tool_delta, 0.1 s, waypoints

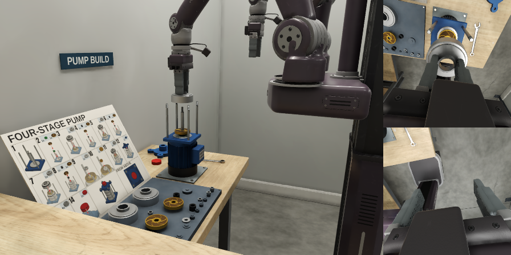R 266 25 1301, -1 100 0, 37 0 93, 94. L -34 144 1059, 1 100 0, 38 0 92, 33. Base. Camera 1180, 0 26 97, 100 0 0

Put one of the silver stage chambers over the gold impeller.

R500500500500500501500 L500500578500499499492 B500500500
